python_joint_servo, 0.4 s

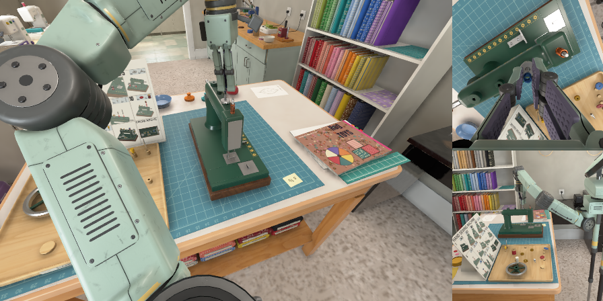R joints -29 122 71 76 56 111 59, 686 -166 279, -4 -7 -100, -87 50 0, 12. Torso joints 616. Base. Head -17 43. Camera 235 -24 481, 70 -22 -68, -30 -96 0
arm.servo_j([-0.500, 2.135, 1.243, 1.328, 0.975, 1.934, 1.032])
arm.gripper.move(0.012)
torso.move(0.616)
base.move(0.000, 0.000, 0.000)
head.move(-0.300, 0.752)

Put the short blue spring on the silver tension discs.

arm.servo_j([-0.505, 2.130, 1.243, 1.340, 0.977, 1.927, 1.028])
arm.gripper.move(0.008)
